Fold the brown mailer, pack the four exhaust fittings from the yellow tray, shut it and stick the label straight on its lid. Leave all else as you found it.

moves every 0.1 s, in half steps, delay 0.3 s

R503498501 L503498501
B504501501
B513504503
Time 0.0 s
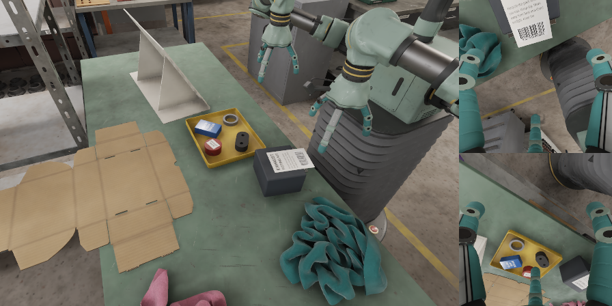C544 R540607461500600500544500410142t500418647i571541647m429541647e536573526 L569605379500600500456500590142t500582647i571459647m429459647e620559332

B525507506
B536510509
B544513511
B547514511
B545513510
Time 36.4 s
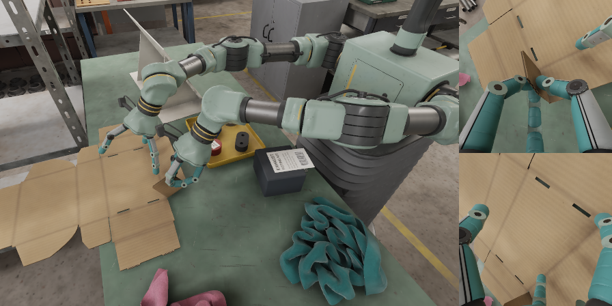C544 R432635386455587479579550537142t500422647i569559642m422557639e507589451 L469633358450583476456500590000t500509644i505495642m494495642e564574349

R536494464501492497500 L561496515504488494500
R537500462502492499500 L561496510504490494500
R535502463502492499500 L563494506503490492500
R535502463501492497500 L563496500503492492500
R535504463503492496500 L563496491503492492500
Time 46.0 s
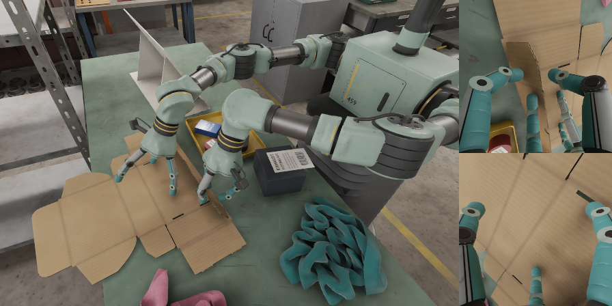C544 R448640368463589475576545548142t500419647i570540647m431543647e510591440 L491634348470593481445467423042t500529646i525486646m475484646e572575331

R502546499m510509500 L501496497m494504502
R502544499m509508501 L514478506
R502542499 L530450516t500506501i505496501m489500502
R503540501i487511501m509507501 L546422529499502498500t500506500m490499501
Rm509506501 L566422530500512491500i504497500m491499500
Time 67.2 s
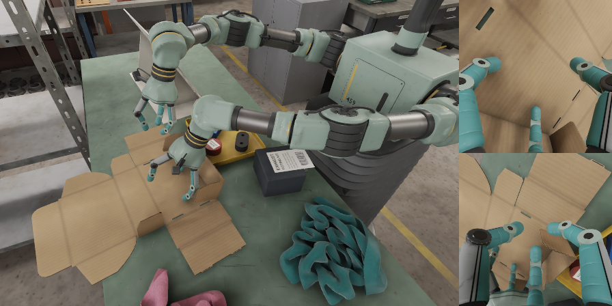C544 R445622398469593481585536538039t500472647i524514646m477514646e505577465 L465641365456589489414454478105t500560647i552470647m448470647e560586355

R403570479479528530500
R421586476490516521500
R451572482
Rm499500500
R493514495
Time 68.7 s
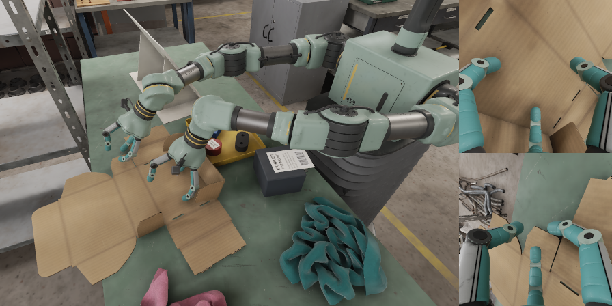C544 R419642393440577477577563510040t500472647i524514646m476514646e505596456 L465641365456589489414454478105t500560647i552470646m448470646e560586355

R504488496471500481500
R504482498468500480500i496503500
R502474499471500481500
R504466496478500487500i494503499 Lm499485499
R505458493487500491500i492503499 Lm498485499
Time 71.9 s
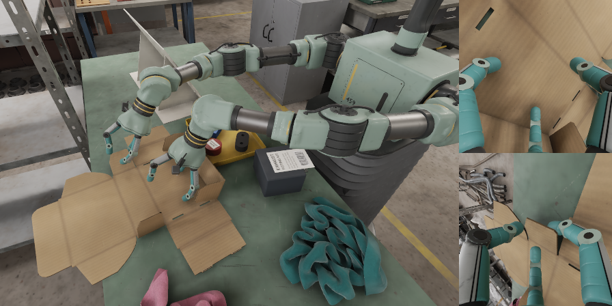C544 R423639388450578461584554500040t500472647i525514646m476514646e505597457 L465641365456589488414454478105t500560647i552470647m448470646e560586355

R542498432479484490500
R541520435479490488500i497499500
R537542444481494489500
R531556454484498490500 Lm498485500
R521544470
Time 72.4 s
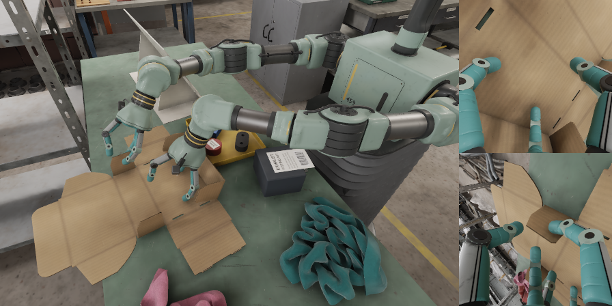C544 R431630375461574445587550506041t500472647i526515647m476514646e506596453 L465641365456589488414454478105t500560647i552470647m448470646e560586355

R510522488494500496500i498501499
R499480507
R489452523500502500500t500502500i498500500m502499500 Li504487498
R481454534504510500500t500504499i496497499m504498499
R477478538512520501500t500508497i491494496m510494496
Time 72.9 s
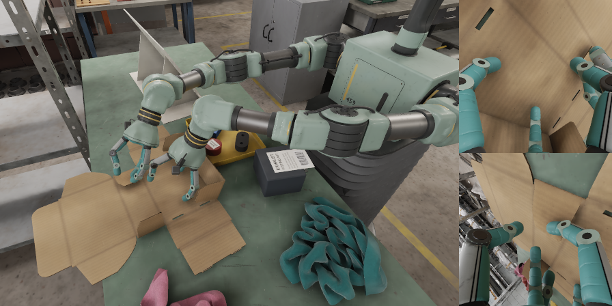C544 R435638367466571438589545503039t500472647i522513646m476514646e506601452 L465641365456589489414454478105t500560647i552470647m448470647e560586355

R475502539516528501500t500513495i485491493m515491493
R477512538519530502500t500513494i484491492m516491492 Li504487499
R483508529514522502500t500510497m512493495 Lm498486498
Ri494497498m508497498
R495510509t500489506i515511508m491508507
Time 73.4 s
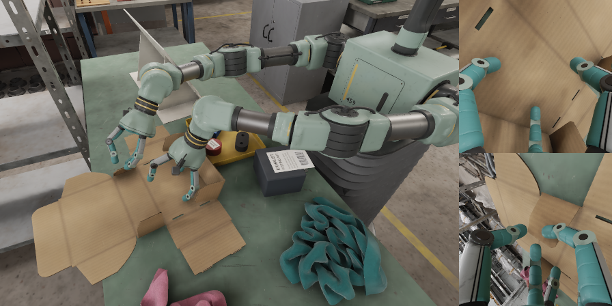C544 R431633374461573445589545498020t500480644i514508643m484509643e505597454 L465641365455589490414454478105t500560647i552470646m448470647e560586354

Rt500490505i512510508m491509506
Rt500492504i511510507m493505505 Lm498485499
Ri503503502m499501501 Li504487500
Ri499500500
Rt500505498i493496497m507496497
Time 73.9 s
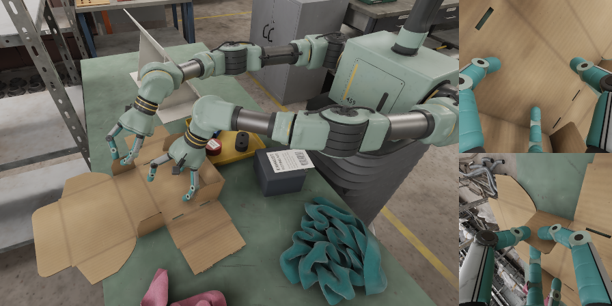C544 R429634378455576453588546492025t500480646i517509646m481511646e506595454 L465641365456589489414454478105t500560647i553470646m448470646e560586355

Rt500510496i487492494m512493494
Rt500515494i481489490m518490490
Rm514492492
Rt500507497
Rt500506498i489498495m511494494
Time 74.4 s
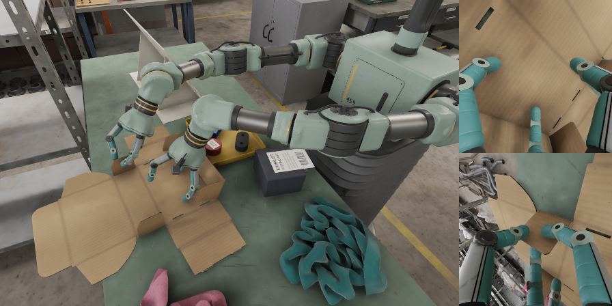C544 R429634378455576453588546492011t500486644i511505643m488507643e505595454 L465641365456589488414454478105t500560647i552470647m448470646e560586355

hold
Rm511493494 Lm497485500
Rt500506497i487497494m512493493 Li504486499
Rt500507497
Rm512492493
Rm513492492
Rt500508496i486497493
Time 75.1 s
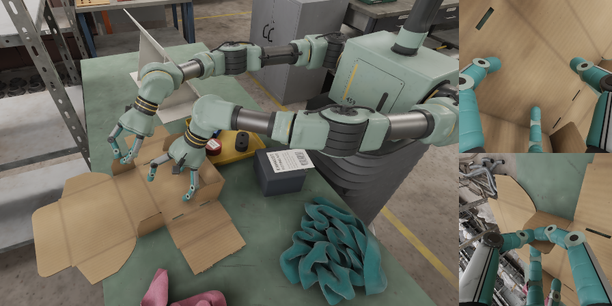C544 R429634378455576453588546492002t500492643i508501642m491505643e505595454 L465641365456589489414454478105t500560647i552470647m448470647e560586355

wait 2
R517494507500500496500m514491491 Lm497485498
R533488517502498495500
R547486528505498491500
R554492533505496491500i486497493
R557500534505496488500t500509495
R556510532505496488500m516493490 Li505487499
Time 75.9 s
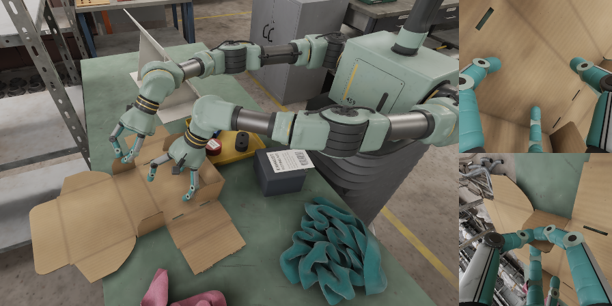C544 R430633379456577453589545492001t500492643i508500643m491505644e505595457 L465641365456589489414454478105t500560647i552470647m448470647e560586355

R554522531505496488500t500510495i487497492
R548532530505494488500e500522540
R545542527505494488500m516493490 Lm497487499
R538550523505494488500
R528556515
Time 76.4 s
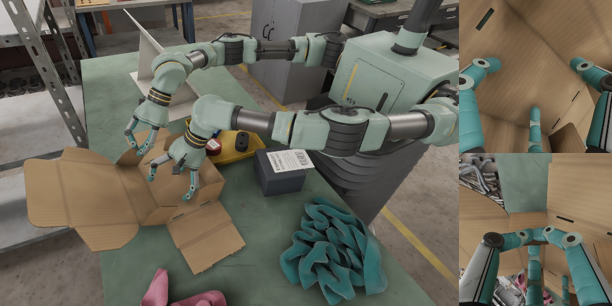C544 R441633386462581455591540495002t500491644i506500643m490503645e503594471 L465641365456589489414455478105t500560647i552469647m447469646e560586355

R516554505504498494500 Lm497488499
R506542499
R501528497
Lm497488500
hold
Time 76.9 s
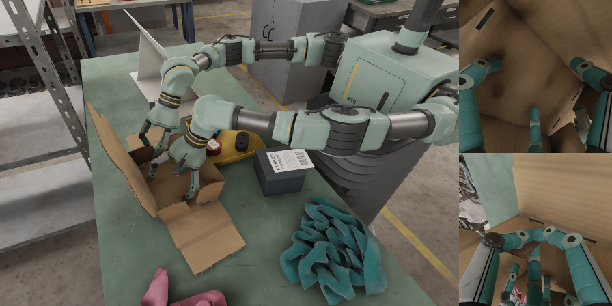C544 R447641391467584456593536498001t500492643i505502643m490505645e503599476 L465641365456589489414454478105t500560647i552470647m448469646e560586355

hold
L502514499
L500494500
R497510495 L504464503i506487498m497488499
L507432505t500496500i500497499m501497499
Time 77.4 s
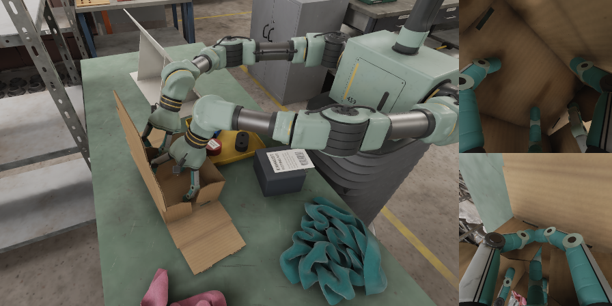C544 R448643391467584456594535498000t500493643i505502643m490506645e503600476 L465641365456589489414454478105t500560647i552470647m448469647e560586355

L505392506t500488500i493509500m505509500
L510370511t500489500i492513501m506512500
L528380520501494497500i491511501m508511500
L554408527505486491500t500499500i490508500m509508500
L587454535507478483500i490507500m510507500
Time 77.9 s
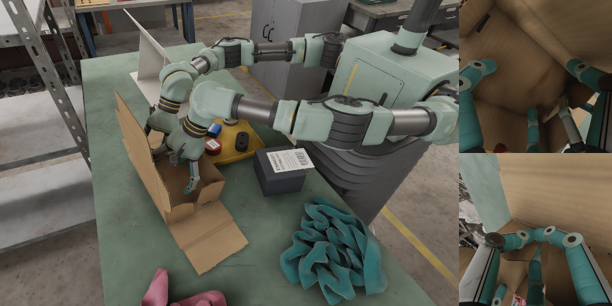C544 R447643390468584457594535498000t500492644i506501643m490504644e503600475 L465630366456589489414455478101t500553647i552466646m449466647e560580355

L612492536508472480500t500498500i490506500m510506500
L626518538509468478500t500494500i490506500m510506500
L630530542510466475500t500489500i496503500m504502500
L621536556509470478500t500490500i496503500m504502500
L607546567507476483500t500497499i495503499m505503499
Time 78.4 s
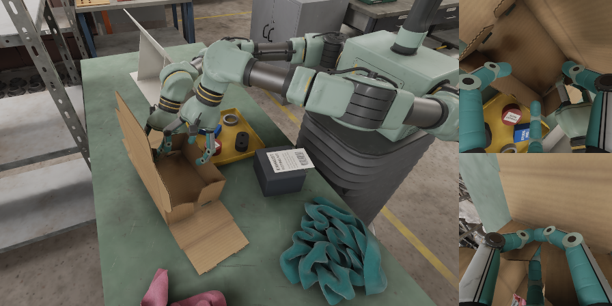C544 R447643390468584456594535498000t500492644i506501643m490504644e503600476 L481618373466593487414464464072t500547647i537479647m463479647e566565351

L575572557505486488500t500491498i483509496m516510496
L540592536t500497499i496502499m503502499
L503580505t500489498i491505497m509505497
L478548487t500502501i508496502m493496502
L463518474i507496502m494496502
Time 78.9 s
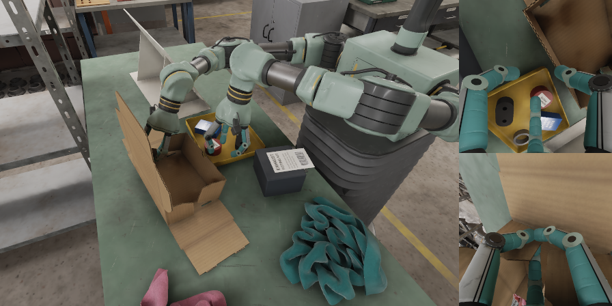C544 R447643390468584456594535498000t500492644i506501643m491504644e503600476 L500627383478597487417474450048t500536646i526485645m474485645e568564347

L460504473
L470502479t500504501
Lt500503501
Lt500503501
hold
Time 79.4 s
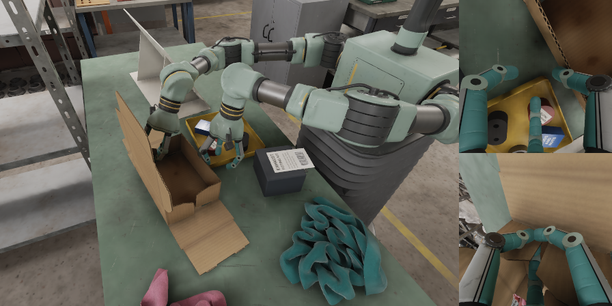C544 R447643390468584457594535498000t500492644i506501643m491504644e503600476 L495636381480597487417476449055t500535646i531482646m469482646e565571347

Lt500503501
hold
R504506500502500504500
R506508499502502513500 L499498498t500502500
R510510497502502521500
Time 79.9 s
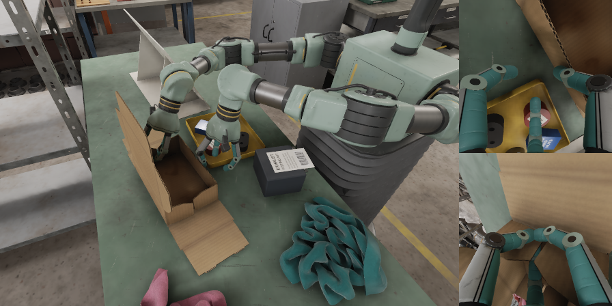C544 R447643390468584456594535498000t500492644i506501643m490504644e503600476 L494636380479597487417476449058t500537647i532482647m468482646e565572348

R510512497502504526500m515493491
R511514495503504528500
R511516495503504528500
R511518495503504528500 Lt500501500
R511520495501504529500
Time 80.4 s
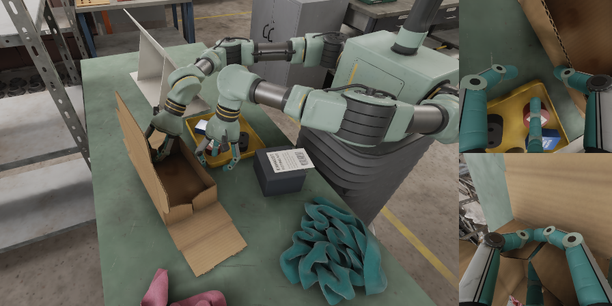C544 R447644390457580458589546497000t500491644i506501642m490503644e503601478 L493636380479597487417476449058t500538647i532482647m468482646e564572348

R510522493502504526500 L520486486t500495500i496502500m504503500
L548468463
L571454431t500494500i496502500
R504522494 L576454402t500497499i497502499m503501499
L574462383t500490497i488507496m512507496
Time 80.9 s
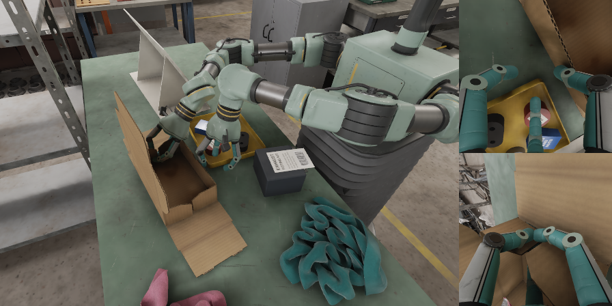C544 R448643390443572459580560496001t500491644i505501642m489502644e503602480 L495635379479597487417476450054t500536647i530483647m470483647e564572348

R503522496499502507500 L568470375t500497499i497502499m503502499
L562474373499502498500t500491498i490506497m510506497
L557476371496508497500t500503501i504497502m495497502
L541478379492522497500
L516482394484540495500t500505502
